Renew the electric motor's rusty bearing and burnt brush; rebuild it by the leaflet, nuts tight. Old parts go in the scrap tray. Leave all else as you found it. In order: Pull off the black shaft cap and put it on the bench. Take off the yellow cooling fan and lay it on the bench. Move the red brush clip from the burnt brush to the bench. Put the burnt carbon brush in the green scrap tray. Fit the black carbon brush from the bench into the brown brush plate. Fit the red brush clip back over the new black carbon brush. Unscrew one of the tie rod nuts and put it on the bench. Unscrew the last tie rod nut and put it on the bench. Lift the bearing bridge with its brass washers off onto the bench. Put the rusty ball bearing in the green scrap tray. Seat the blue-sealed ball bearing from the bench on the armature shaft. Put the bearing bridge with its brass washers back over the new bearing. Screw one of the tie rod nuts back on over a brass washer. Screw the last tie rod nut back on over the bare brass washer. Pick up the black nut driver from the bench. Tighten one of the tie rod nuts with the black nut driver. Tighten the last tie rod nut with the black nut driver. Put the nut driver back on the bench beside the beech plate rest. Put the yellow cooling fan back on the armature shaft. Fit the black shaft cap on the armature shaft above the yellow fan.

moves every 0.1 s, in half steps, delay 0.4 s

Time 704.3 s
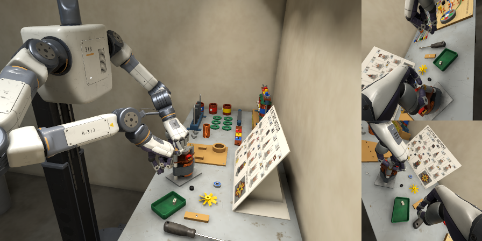C523 R483618421498600499596502528000t513538623i519548625m507544568r490541561l479540555e398564360 L494629467507600503464499593004t517467606i518439608m507457573r490460565l479461559e475592569

L499498497497568503500t500500501i500500499
L498500499499526502500t500501499i500503498r500500499
L499502502500470500500t501498498i501504498m500500498r500500497l500499498
L499502502500426500500t501499498m500500497l501500497e461540528
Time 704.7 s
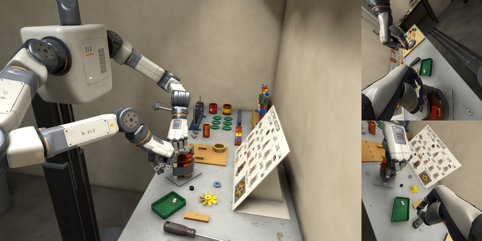C523 R483618421498600499596502528000t513538623i519548625m507544568r490541561l479540555e398564360 L494629466507600498536499593000t517464606i518442608m507457574r490460566l479461560e486580568

L500500504500400500500t501497499i501504499m500500497r500500497e443560526
Ri500503500 L500500504499392502500t501496498i501505498m500500497r500500497l500500498
Ri500503500 L500500504500390500500t501495498m500500497r500500497l500500498
L501502503500388500500t501494498i501506497m500500497r500500497l500500498
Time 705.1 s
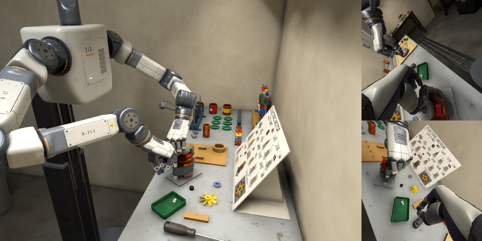C523 R483618421498600499596502528000t513538623i519548625m507544568r490541561l479540555e398564360 L494629466507600498526500597000t517465606i519443607m507457572r490460564l479460558e484581569

Ri500502500 L501502503501388498500i501507496m500500497r500500497l501499498
L500500504501386498500t501494497m500500497l501499498
L499500502500386500500m500500497r500499497l500499498
L499502502500388500500m500500497l500500498e458536403
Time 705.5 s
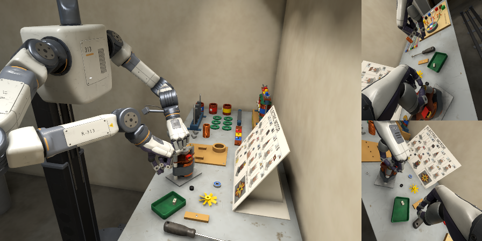C523 R483618421498600499596502528000t513538623i519548625m507544568r490541561l479540555e398564360 L494629466506600504453499588000t517465606i519443608m507456568r490460561l479461555e473595568

L497500501501418498500
L498500499501460498500i501506497m500499499r499499499l500499499
hold
L500500500500498500500
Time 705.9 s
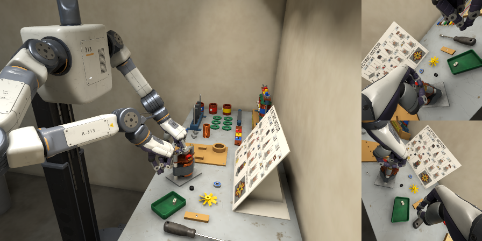C523 R483618421498600499596502528000t513538623i519548625m507544568r490541561l479540555e398564360 L494629467501600506405499530000t517465606i519444607m507456564r491459558l479460552e461605551

Li501505498m500499499r500499499l500499499
Lt501497499i501503499
Lt500499500i500501500m500501500r500501500l500501500
Lt500502500i500498500m500501501r500501501l500501501
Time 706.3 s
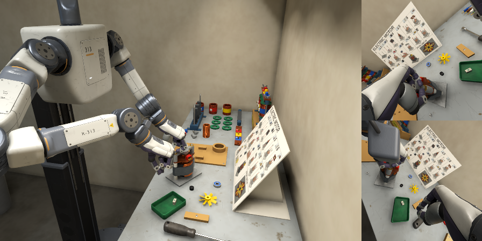C523 R483618421498600499596502528000t513538623i519548625m507544568r490541561l479540555e398564360 L494629468501600506401500513000t517465606i519444607m507456563r490458557l478459552e460606547

Lt500503500i499497500
hold
Lt500501500i499497500m500501504r500500502l501500502
L500500500500512500500m500500506r500501506l501503503
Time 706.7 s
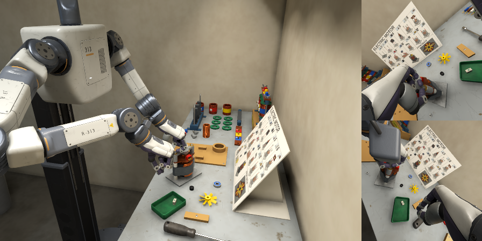C523 R483618421498600499596502528000t513538623i519548625m507544568r490541561l479540555e398564360 L494629468501600506401500513000t517465606i519444607m507456563r490459556l478459551e460606547

L501500498500552500500i500498500m500500506l501502505
L503500499500588500500m499500506r500500503l500501503e545466584
L504500501500608500500m499500505r500500502l500500502
Ri500503500 L502500501500612500500m500500503r500500502l500500502
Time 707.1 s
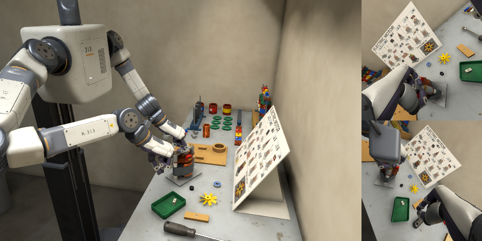C523 R483618421498600499596502528000t513538623i519548625m507544568r490541561l479540555e398564360 L494629467501600507401500515003t517467606i518440607m507457567r490459559l478460553e460606547

Ri500503500 L501500498499612502500m500500502
L500500496497610501500r500500502l501500502
Ri500502500 L500498496497608501500r500500502
L499498497497608501500t500496501i500504501
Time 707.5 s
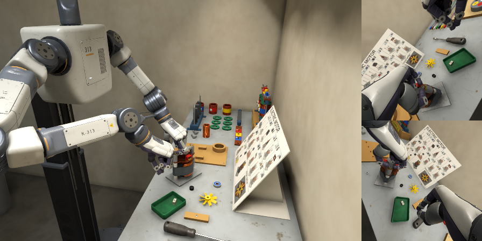C523 R483618421498600499596502528000t513538623i519548625m507544568r490541561l479540555e398564360 L494629467505600506433499574004t517467606i518439607m506457573r490460563l478461557e470598564

L501498498499606502500
L503500499497600501500i500505500
L501498498497566501500t501502500i501506500
L498498499499520502500t500502499i500502499
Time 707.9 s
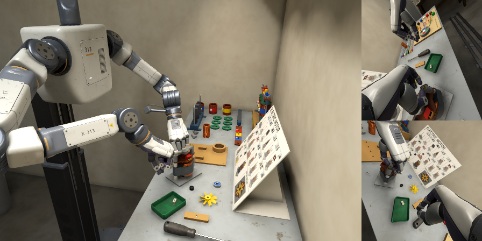C523 R483618421498600499596502528000t513538623i519548625m507544568r490541561l479540555e398564360 L494629466508600501502499600003t517466606i518439608m506457574r490460566l479461559e482584571

L499500502501464503500t501498497i501503497m500500498r500500498l500499499
L500502504500422500500t500497498m500500497r500500497l500499498e457544529
L502500505500398500500t501496499i501505498m500500497r500500497l500500497
L500500504500392500500i501506498m500500497r500500497l500500498e437568508
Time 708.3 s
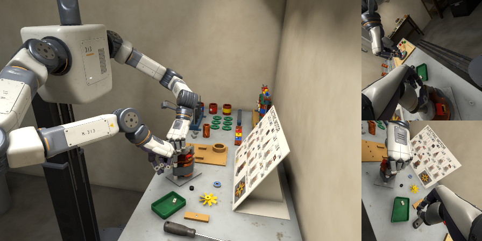C523 R483618421498600499596502528000t513538623i519548625m507544568r490541561l479540555e398564360 L494629465507600497547500588000t518465607i519444609m506457574r490460566l479461559e487578567

L501500503500392500500t501496498i501507497m500500497r500500497l500500498
L499502502500390500500t500496498i501508496m500500497r500500497l501499498
L499502504501386498500t500495498m500500497r500500497l501499498
L499502504501386498500t500494497m500500497l501499498
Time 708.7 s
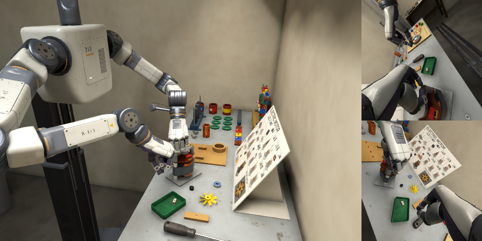C523 R483618421498600499596502528000t513538623i519548625m507544568r490541561l479540555e398564360 L494629466507600502487499599000t518464606i519443608m506457571r490460563l479461556e478588570

L499502504501386498500m500500497r500499497l500500498e445552408
L499502504500390500500m500500497l500500498e462534404
L499500502500422500500
L499500502501464498500
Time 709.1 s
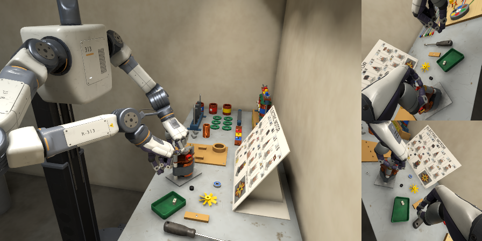C523 R483618421498600499596502528000t513538623i519548625m507544568r490541561l479540555e398564360 L494629467504600506422500562000t518464606i518444608m506457567r490460559l479460554e466601560

Lm500499499r499499499l500499499
Lt501494497
Lm500499499
Lt500496499i501504498
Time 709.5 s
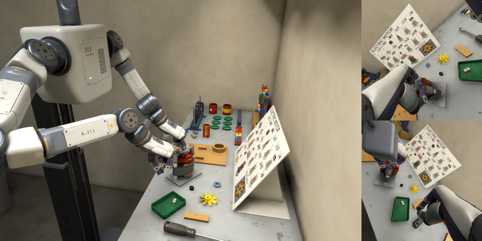C523 R483618421498600499596502528000t513538623i519548625m507544568r490541561l479540555e398564360 L494629467501600506401500513000t517464606i519444608m506457564r490459557l479460552e460606547

Lt500499500i500501500m500501500
Ri500503500 Lt500502500i500498500
Ri500503500 L500502500t500504500i500496500
hold
Ri500502500 Lt500501500i499496500m500500504r500501504l500501501
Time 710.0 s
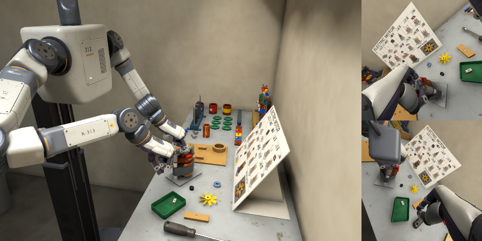C523 R483618421498600499596502528000t513538623i519548625m507544568r490541561l479540555e398564360 L494629467501600507401500513000t518464606i519444608m506456563r490458556l478459551e460606546

L501500498500516500500m500500506l501502505
L501500498500556500500m500500508r501502504l500501504
L503500499500592500500m500500506r500501505l500501503e546464588
L502500501499608502500m500500505r500500504l500500502
L502498501499612502500m500500502
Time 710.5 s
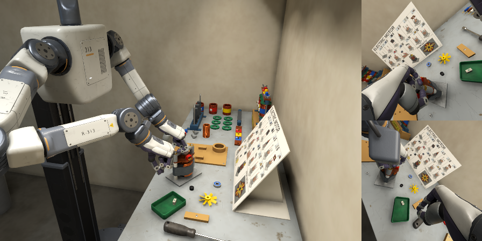C523 R483618421498600499596502528000t513538623i519548625m507544568r490541561l479540555e398564360 L494629467501600507401500513004t518467606i518439608m506457565r490459558l478459552e460606547

L501500498499612502500m500499502r500500502l501500502
L501500498497610501500r500500502
L501498498497608501500l500500502
L501498498497608501500t500496500i501506499
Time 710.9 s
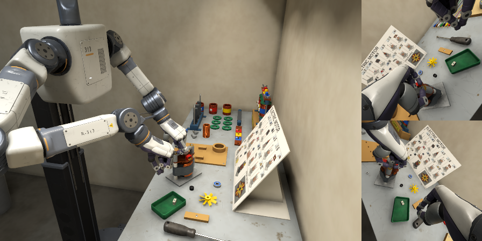C523 R483618421498600499596502528000t513538623i519548625m507544568r490541561l479540555e398564360 L494629467505600506427500568004t518467606i518438608m506457573r490460564l478461556e470597564

L501498498499606502500
L501498498499596502500i501505500
L499498497497562501500i500500499
L499500497497516501500t500503500i500501499
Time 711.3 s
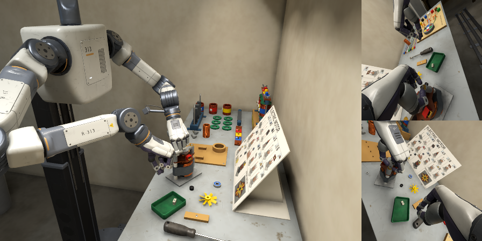C523 R483618421498600499596502528000t513538623i519548625m507544568r490541561l479540555e398564360 L494629466508600501496499600005t518467606i518438608m506456574r490460566l478461559e482583571

L499500502499458502500t500500499i500503498m500500499r500500499l501500500e482518519
L501500503502418501500t500499499i500504499m500500497r500500497l501500498e457546529
L500500504500398500500t500497498i501504498
L501500503500394500500t500496498i501505498m500500497r500500497l500500497
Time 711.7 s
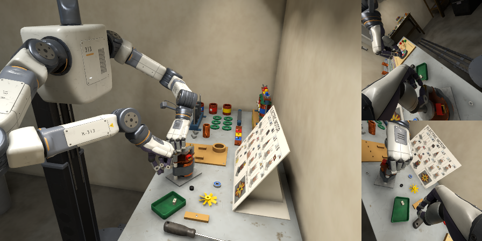C523 R483618421498600499596502528000t513538623i519548625m507544568r490541561l479540555e398564360 L494629466507600497548500588000t518464606i519442608m506456574r490460566l478460559e487578567

L503500503500390500500t501495498i501506498m500500497r500500497e437568485
L503502503500388500500i501506497m500500497l501500498
L501502503501388498500t501495498i501506497m500500497r500500497l501499498
L499502502501388498500m500500497l501499498
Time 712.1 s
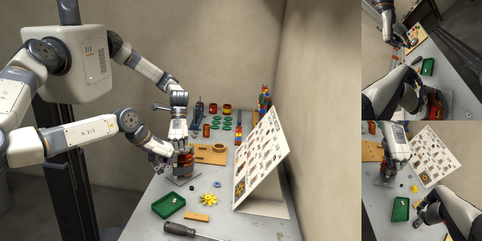C523 R483618421498600499596502528000t513538623i519548625m507544568r490541561l479540555e398564360 L494629466507600501495500600000t517464605i519443608m506456571r490460563l479460557e479588571

L499502502501386498500m500500497r500499497l500500498e450550406
L499500504503390499500m500500497l500500498e466532404
L499500502503426499500
Ri500503500 L500498500502468501500t501494497i501506497m500499498r500499498l500499498
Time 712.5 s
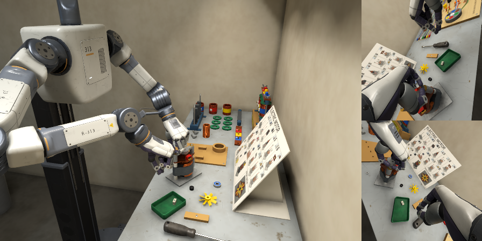C523 R483618421498600499596502528000t513538623i519548625m507544568r490541561l479540555e398564360 L494629467504600505427500568000t517464606i519444608m507456568r490460560l479460554e465602560

Ri500503500 L500496500
Ri500503500 L500494500
Ri500502500 L500492500501500498500m500500499r499499499l500499499
L499492497
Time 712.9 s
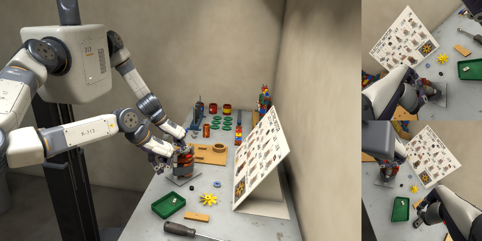C523 R483618421498600499596502528000t513538623i519548625m507544568r490541561l479540555e398564360 L494629467501600507401500513000t517465606i519444608m507456564r490459558l479460552e460606547

L498496499500500500500t500496499i501504499r499498499
hold
Lt499498502i500501502m500501512r500502510l501503509
L500500500
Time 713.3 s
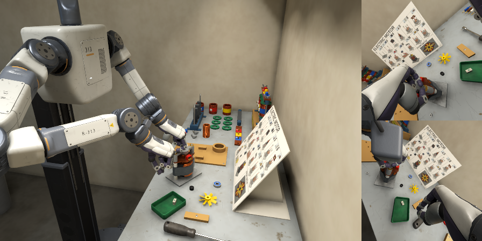C523 R483618421498600499596502528000t513538623i519548625m507544568r490541561l479540555e398564360 L494628467501600507401500512000t518461604i519448606m507455563r490458556l478458551e461606546

Lt499497501
L500500500t500499500i499500500r500500502l500500502
L500504500t500502500i499498500r500500501
L500506500t500505500i499494500
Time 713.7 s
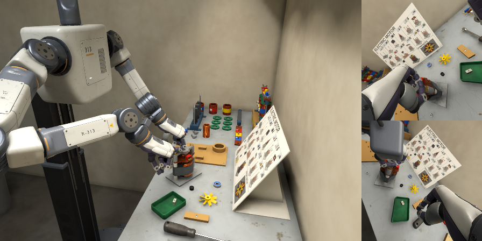C523 R483618421498600499596502528000t513538623i519548625m507544568r490541561l479540555e398564360 L494627467501600507401500513000t518460606i520448608m507457569r490459561l479460555e461606546

Lt500507500i499492499
L500504500500510500500
L501504498500548500500
L503502499500586500500
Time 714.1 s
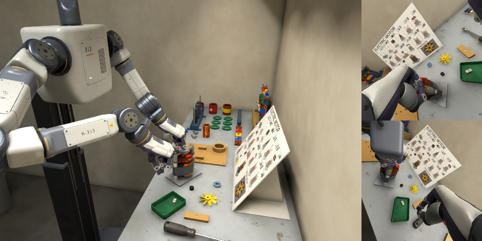C523 R483618421498600499596502528000t513538623i519548625m507544568r490541561l479540555e398564360 L494628467501600507401500513000t517461607i519447608m507456575r490460566l479461559e461606546

L502502501500606500500e552454599
L502502501498612499500
L500500500497612501500
L501500498499610502500
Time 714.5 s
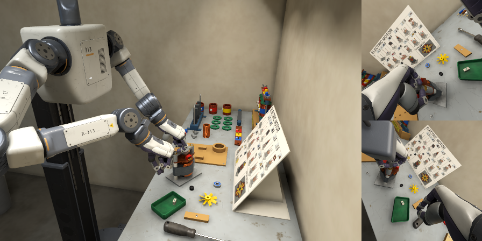C523 R483618421498600499596502528000t513538623i519548625m507544568r490541561l479540555e398564360 L494629467502600507406500533004t517467607i518439608m507456575r490460566l479461559e464604554

L501498496499608502500
L501498496497608501500t500495499i500505500
Ri500503500 L501498498497608501500
Ri500503500 L501498498497602501500t500496500
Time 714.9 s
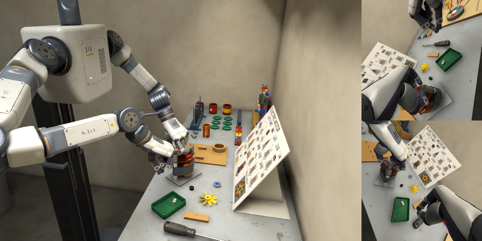C523 R483618421498600499596502528000t513538623i519548625m507544568r490541561l479540555e398564360 L494629467507600504455499589004t517467607i518439608m507456575r490460566l479461559e476591569

Ri500503500 L499498497497568501500t500502500i500501500
Ri500502500 L499498497499526502500t501500499i501503498m500500499r500500499
L500500500501470503500t501499498i501503498m500500497r500500497l500499498e486514514
L501500503502426501500t501497498i501504498l501500497e460544527
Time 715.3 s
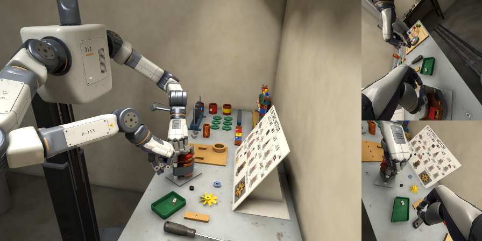C523 R483618421498600499596502528000t513538623i519548625m507544568r490541561l479540555e398564360 L494629466508600499528499596000t517464606i518442608m507456575r490460566l479461559e486579568

L500500504500400500500t500496498m500500497r500500497l501500497
L500500504500394500500t500495498i500505498m500500497r500500497l501499498e440564511
L500500504498392499500m500500497l500500498
L501502503501390498500t501495498i501506497m500500497r500500497l500500498
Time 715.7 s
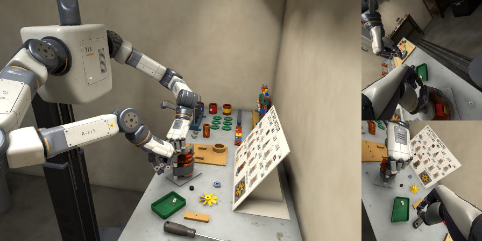C523 R483618421498600499596502528000t513538623i519548625m507544568r490541561l479540555e398564360 L494629466506600498533500594000t518465606i519443607m507456573r490460564l478460558e484582569

L501502503501386498500m500500497l500500498
L501500503500386500500m500500497r500499497l501499498
L499500502500388500500m500500497l500499498e444552410
L497500501503388499500t501494497m500500497r500499498l500499498e462534402
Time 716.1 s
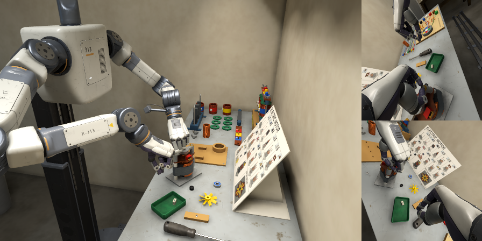C523 R483618421498600499596502528000t513538623i519548625m507544568r490541561l479540555e398564360 L494629467506600502462500592000t517464606i518443608m507456569r490460561l479460555e472595568

L498500499503418499500
L498498499501460498500m500499498r500499498l500499499
hold
L500494500
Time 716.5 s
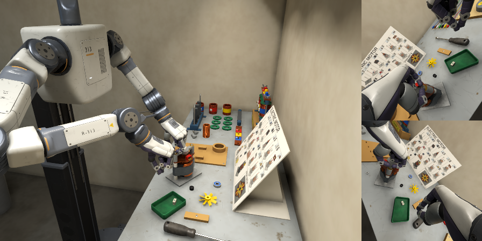C523 R483618421498600499596502528000t513538623i519548625m507544568r490541561l479540555e398564360 L494629467502600506408500539000t517464606i519444607m507456565r490459558l479459552e462605551

L501492498t502495498i501504498r500498499
L499490497
Lr500499500
L500498500t500498500i500502500
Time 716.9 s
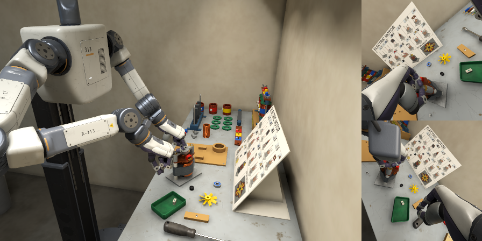C523 R483618421498600499596502528000t513538623i519548625m507544568r490541561l479540555e398564360 L494629468501600506401500512000t517464606i519444607m507455563r490458556l478458551e460606547

Lt500498502i500502502m499502511r500503510l501503508
Ri500503500 Lr500503510
Ri500503500 Lt500497501
Ri500503500 Lt500499499i500501499r500500502
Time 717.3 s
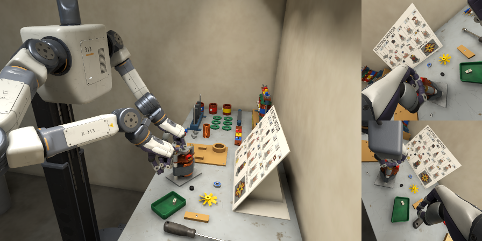C523 R483618421498600499596502528000t513538623i519548625m507544568r490541561l479540555e398564360 L494627467501600506401500512000t518460604i520447606m507455563r490457556l478458551e460606546

Ri500502500 L500502500t500501499i500499499m500499501r500500501
L500506500t500505499i499495499
L500508500t500507500i499492500
L500506500500504500500
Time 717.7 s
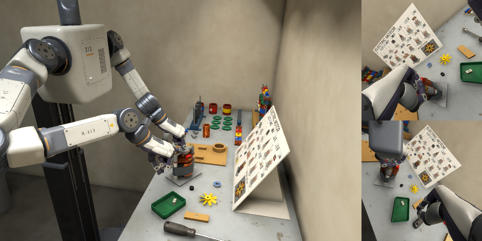C523 R483618421498600499596502528000t513538623i519548625m507544568r490541561l479540555e398564360 L494627467501600506401500512000t518459607i519448609m506457573r490460566l479461559e460606546

L501502498500538500500
L501502498502580501500
L502502501500606500500e551458596
L502502501499612502500
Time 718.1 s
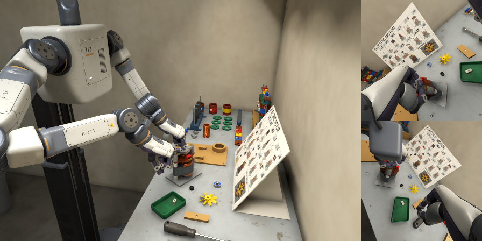C523 R483618421498600499596502528000t513538623i519548625m507544568r490541561l479540555e398564360 L494628467501600507401500512001t518465606i519442608m506456574r490460566l479461559e460606547

L502500501499612502500
L499500497497612501500
L499500497497610501500
L499498497497606501500t500496500i500504500
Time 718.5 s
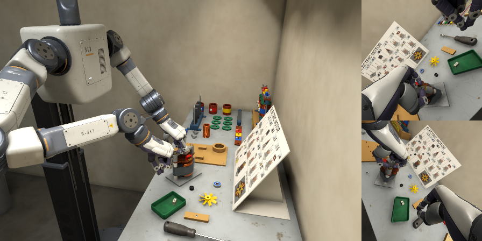C523 R483618421498600499596502528000t513538623i519548625m507544568r490541561l479540555e398564360 L494629467505600506422500562004t518467606i518439608m506456574r490460566l479461559e469599562

L501498498497606501500t500495500i500505500
L501498498499606502500i500505500
L501498498497578501500t500502500i500501500
Lt500500498i501503497m500500499r500500499
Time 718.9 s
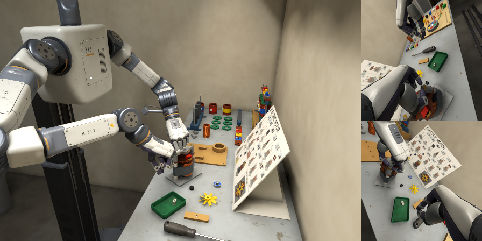C523 R483618421498600499596502528000t513538623i519548625m507544568r490541561l479540555e398564360 L494629466507600502487499599004t518467606i518439608m506456574r490460566l479461559e481585571

L500502500499480502500t500499498i501504497m500500497r500500497l500499498
L501500503502432501500t500497499i501504498e465534525
L500500504500404500500t500498499i500503499m500500497r500500497l501500497e445556526
L500500504500396500500m500500497r500500497l501500498
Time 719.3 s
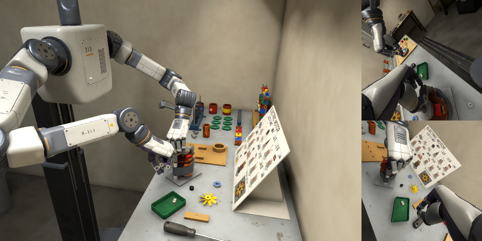C523 R483618421498600499596502528000t513538623i519548625m507544568r490541561l479540555e398564360 L494629466507600496547500588000t518464606i518443609m506456574r490460566l479461559e487579567

L500500504500392500500t501497498i501505498m500500497r500500497l500500498
L501500503500390500500t501496498m500500497r500500497l500500498
Ri500503500 L499502502500388500500i501506497m500500497r500500497l500499498
Ri500503500 L499502502501388498500t500495498i501506497m500500497l501499498
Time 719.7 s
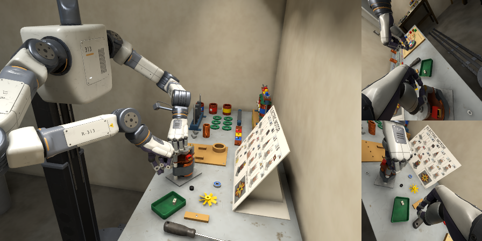C523 R483618421498600499596502528000t513538623i519548625m507544568r490541561l479540555e398564360 L494629466507600500502500600000t517464606i518443608m506456571r490460563l479461557e479587571

L499500502501386498500m500500497r500499498l500499498
Ri500502500 L499500502503388499500m500500497l500499498e454540401
L497500501502410501500m500499498r499499498
L500498500502452501500
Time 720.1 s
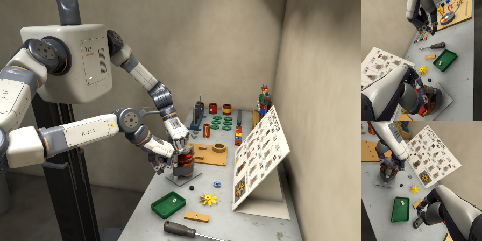C523 R483618421498600499596502528000t513538623i519548625m507544568r490541561l479540555e398564360 L494629467504600504432500573000t518464606i519443608m506456567r491460559l479460554e467600562

L500498500
L500496500t501494497i501506497r500498499l500499499
L500492500501500498500t500496498i500504498
L500492500r500499500e509496499
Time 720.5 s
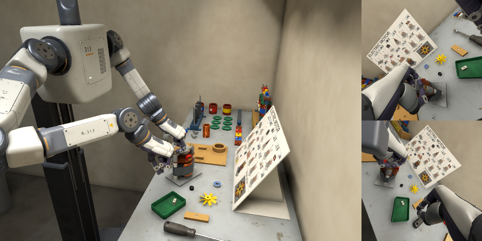C523 R483618421498600499596502528000t513538623i519548625m507544568r490541561l479540555e398564360 L494629467501600506401500514000t518464606i519444608m506456563r490459557l479459552e459606546

L500492500l500501501
Lt500497499i500503499l500501500
Lt500498502i500502501m500501511r500502510l501503509
hold
